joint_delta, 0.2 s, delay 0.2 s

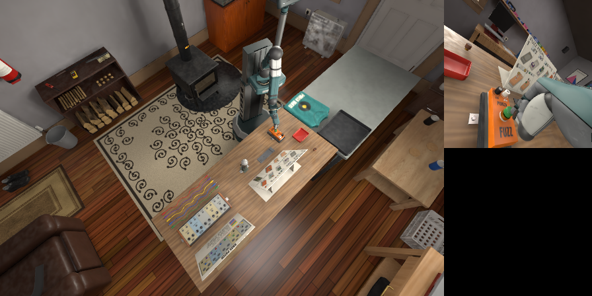R joints 19 21 141 -36 0, 510 -135 88, 28 -9 -96, 91 -31 29, 0, tips 21 44 80, 17 49 125, 6 44 75. Torso joints 640. Base. Camera 1134 -807 1551, -41 12 -90, 42 90 -7

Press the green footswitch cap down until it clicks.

R546418488594499500t500500501i500499500m500500500 B500500500
